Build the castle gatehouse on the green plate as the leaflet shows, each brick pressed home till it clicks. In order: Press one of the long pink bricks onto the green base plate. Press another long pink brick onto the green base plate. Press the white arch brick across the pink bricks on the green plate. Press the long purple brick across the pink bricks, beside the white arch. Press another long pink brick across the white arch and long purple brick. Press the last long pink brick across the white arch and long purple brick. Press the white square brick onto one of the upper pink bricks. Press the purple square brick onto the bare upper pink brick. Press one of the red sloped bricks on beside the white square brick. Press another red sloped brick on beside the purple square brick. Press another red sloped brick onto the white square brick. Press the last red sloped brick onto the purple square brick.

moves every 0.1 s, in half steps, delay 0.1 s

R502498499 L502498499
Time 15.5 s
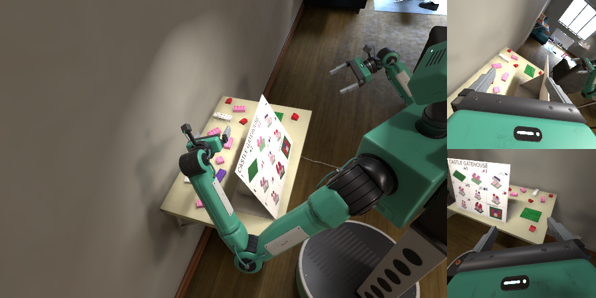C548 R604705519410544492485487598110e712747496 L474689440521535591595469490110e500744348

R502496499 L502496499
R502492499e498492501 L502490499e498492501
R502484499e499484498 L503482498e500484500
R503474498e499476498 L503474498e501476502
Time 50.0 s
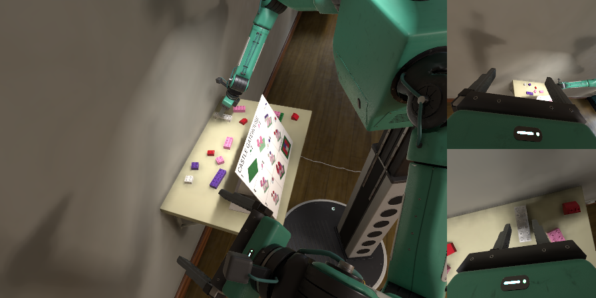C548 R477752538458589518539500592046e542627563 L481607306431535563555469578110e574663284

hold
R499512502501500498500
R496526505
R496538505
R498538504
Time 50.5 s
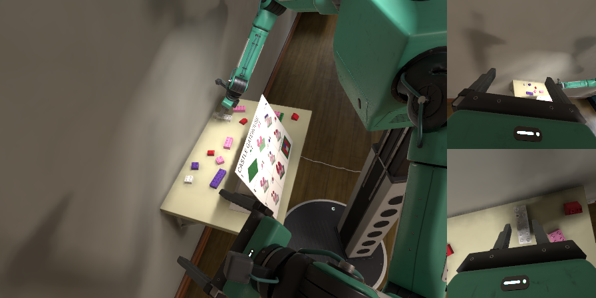C548 R476755538459589518539499592046e540629562 L481607306431535563555469578110e574663284

R502532501
R500520500
R502510501
hold
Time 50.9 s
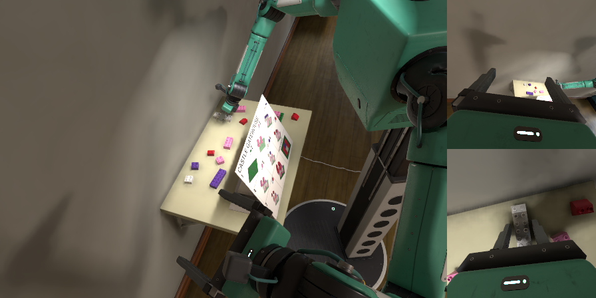C548 R476762539459589518539499592046e539634559 L481607306431535563555469578110e574663284

hold
hold
R503498499500500500473
hold
hold
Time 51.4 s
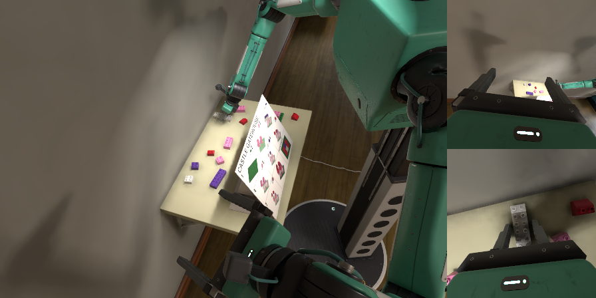C548 R476763539459589518539499592037e539634558 L481607306431535563555469578110e574663284

hold
R500492500
R502484501500498500500
R507474499501494498500
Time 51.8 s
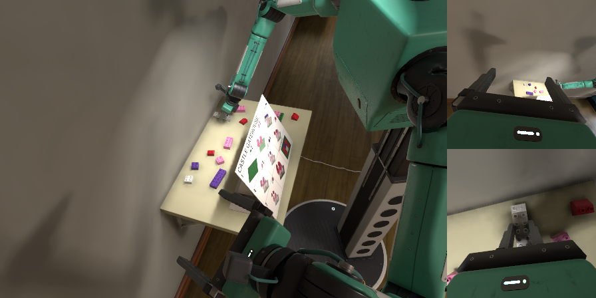C548 R475762539459589518539499592030e539634558 L481607306431535563555469578110e574663284

R513468499502486496500
R525464498500478496500
R538464497500470494500
R549468497501466492500
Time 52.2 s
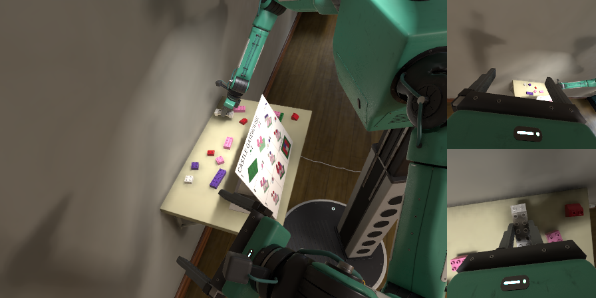C548 R479755538460590514528498596030e541629562 L481607306431535563555469578110e574663284

R554474497499464491500
R557480498499464493500
R557482498500464494500
R556484500500464496500
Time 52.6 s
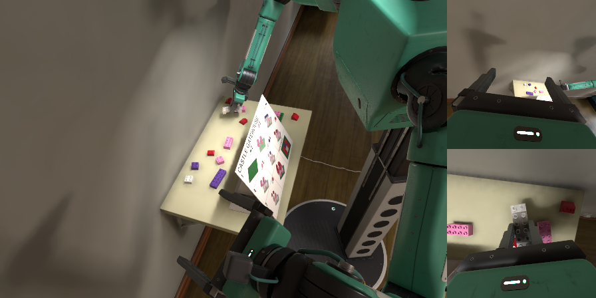C548 R490750538462593503502497600030e547621568 L481607306431535563555469578110e574663284

R556486500498462495500
R559488499498462495500
R560490497499462497500
R557492498499464497500
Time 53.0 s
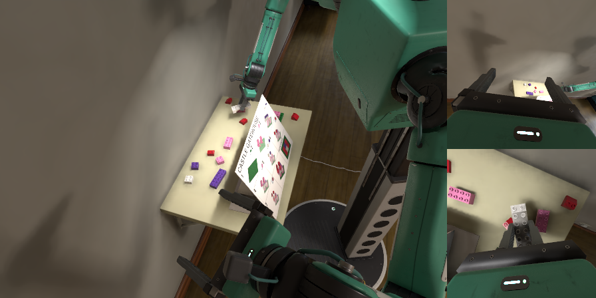C548 R502748538466594493474498597030e553615572 L481607306431535563555469578110e573663284

R557494498497464497500
R557494498496464498500
R559494494497462501500
R559496494497462501500
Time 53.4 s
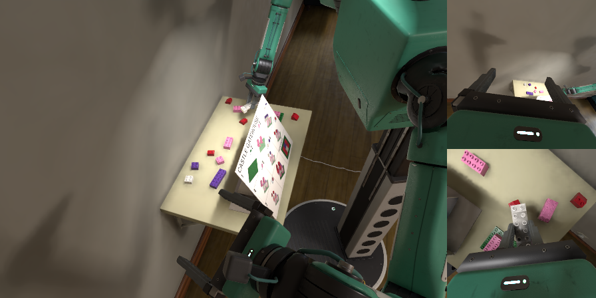C548 R515746537471594482446500584030e559610575 L481607306431535563555469578110e573663284

R560498493496462500500
R560498491495464502500
R559500488495464502500
R563502485495464502500
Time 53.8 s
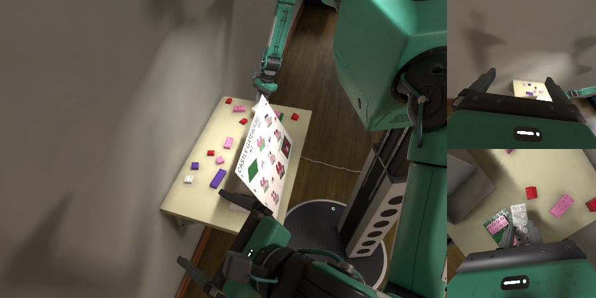C548 R526746536476593473428501569030e563608576 L481607306431535563555469578110e573663284

R562506483494464504500
R561510480493464506500
R556514480496468505500
R545518482496474505500
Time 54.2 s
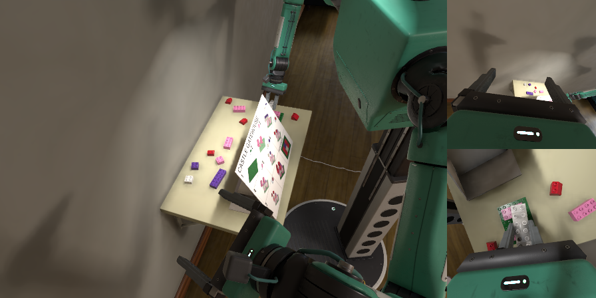C548 R538748532481591463412502548030e568610577 L481607306431535563555469578110e573663284

R530522485496480505500
R519522491497486503500
R509516495497492501500
R503508497
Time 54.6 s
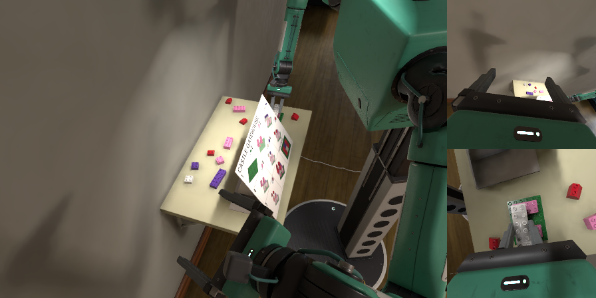C548 R544752529484589458407501536030e571614577 L481607306431535563555469578110e573663284

hold
hold
R500504494502500501500
R498508488502498501500
R498508488
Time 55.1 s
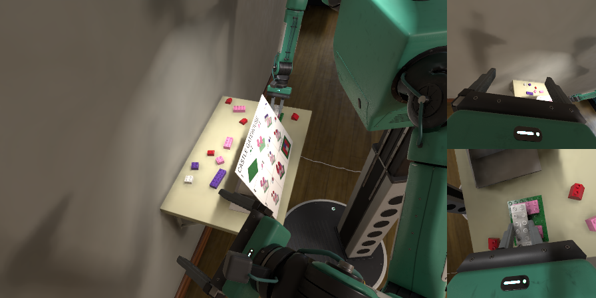C548 R544753529485589458406500535030e570616576 L481607306431535563555469578110e573663284

R499506493
R500506494
R502504496
R503504499
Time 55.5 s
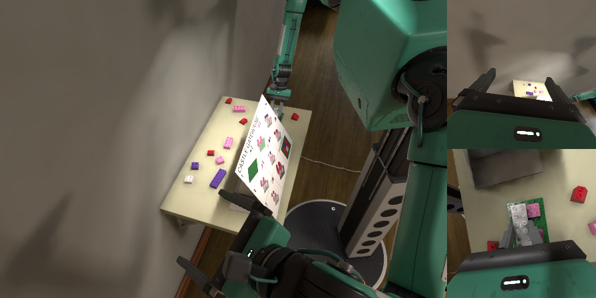C548 R543755527485590458406500535030e569618576 L481607306431535563555469578110e573663284

R503506499
R503514499
R503522499
R502522501503500499500
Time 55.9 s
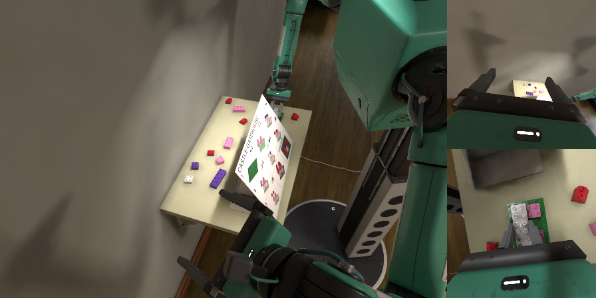C548 R543756527485590458406500535030e569619575 L481607306431535563555469578110e573663284

R504522502
R504524502
R504522502
R502510501
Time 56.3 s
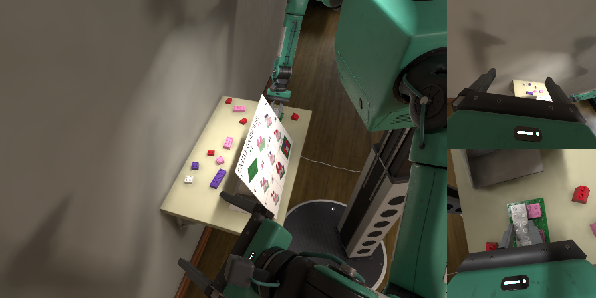C548 R543757527484589458406500534031e569620575 L481608306431535563555469577110e573663284

R503500499501502498500
R503498499
R504496500500500500500
hold
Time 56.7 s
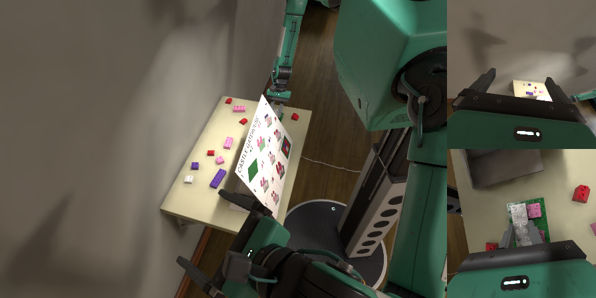C548 R543757527485590458406500535030e569619575 L481607307431535563555469578110e573663284

R503498499
hold
hold
hold
R502498501500500500540
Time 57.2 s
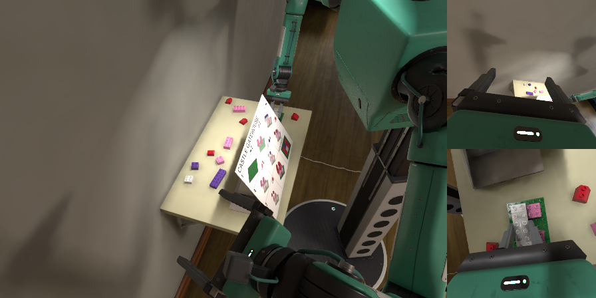C548 R543756527485590458406500535030e569619575 L481607306431535563555469578110e573663284

R502498501500500500540
R503498499500500500540
R503500499500500500540
R503500499500500500534
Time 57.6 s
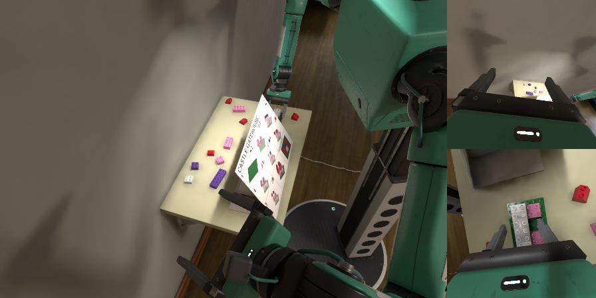C548 R543756527485590458406500535075e569619575 L481607306431535563555469578110e573663284

hold
hold
hold
R502494501
R502482501
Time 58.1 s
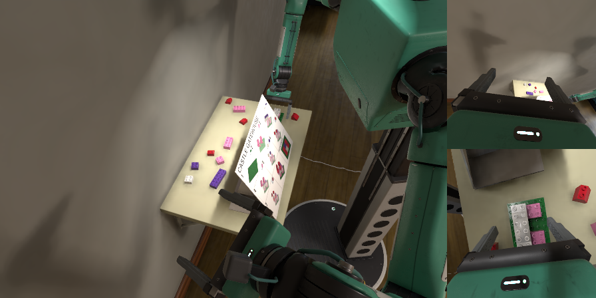C548 R543756527485590458406501535109e569619575 L481607306431535563555469578110e573663284

R500470500500502500500
R493464497500510500500
R480466496501520498500
R456470492500528496500
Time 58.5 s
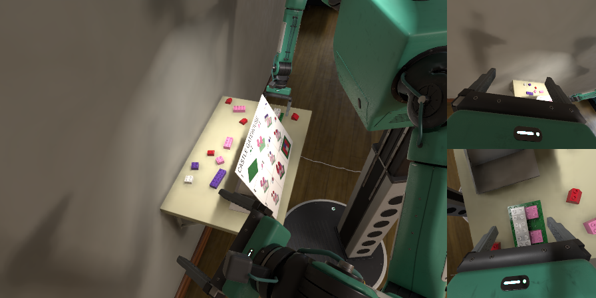C548 R542750526483590459408501539109e570615576 L481607306431535563555469578110e573663284

R430476486500536496500
R415482481500540494500
R411484475502540494500
R401484471502538496500e442504482
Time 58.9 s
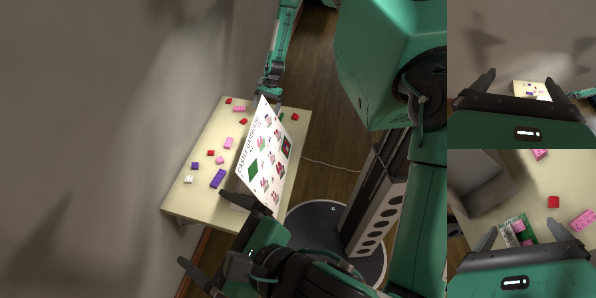C548 R527746524477591465421504562110e563612576 L481607306431535563555469578110e573663284

R401488467502538496500e441508480
R401490462502538494500e435510475
R403490457502538494500e434516470
R405490447502536494500e442524469
